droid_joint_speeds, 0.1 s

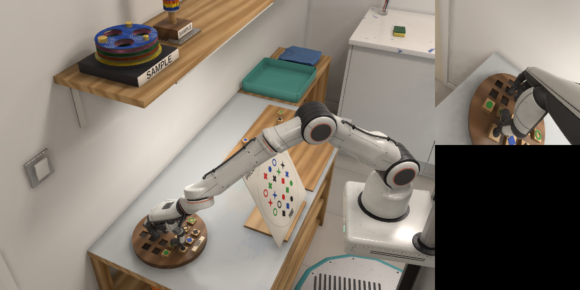R joints -22 49 80 -58 33 68, 787 227 791, 1 0 -100, 97 -26 1, 27, tips 23 33 152, 23 100 157, 8 62 105, -14 57 93, -30 55 84. Torso joints 486. Base. Camera 368 1173 1971, 18 -78 -60, -98 -22 -2

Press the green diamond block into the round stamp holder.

[0.00, 0.06, 0.03, -0.12, -0.07, 0.18, 0.80, 0.008, 0.010, -0.003, 0.000, 0.000, 0.000, 0.000, 0.000, 0.000, 0.000, 0.000, 0.000, 0.000, 0.000, 0.000, -0.002, 0.000, 0.000, 0.00]
